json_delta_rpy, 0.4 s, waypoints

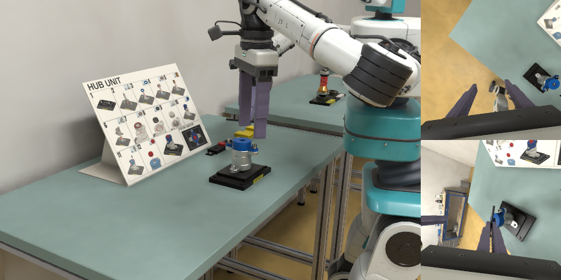R 405 36 159, 4 79 -61, -3 -61 -79, 5. L 337 368 239, 0 0 -100, 50 -86 0, 80. Base. Camera 182 1353 531, 23 -92 -31, -97 -25 2

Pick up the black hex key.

{"right": {"position": {"x": -1.1, "y": 43.5, "z": -12.7}, "rotation": {"roll": 7.8, "pitch": -0.2, "yaw": -5.2}, "grip": 0.00}, "left": {"position": {"x": 0.1, "y": 0.3, "z": -0.2}, "rotation": {"roll": 0.0, "pitch": 0.0, "yaw": -0.5}}, "base": {"forward": -0.1, "left": 0.0, "turn_left": 0.0}}
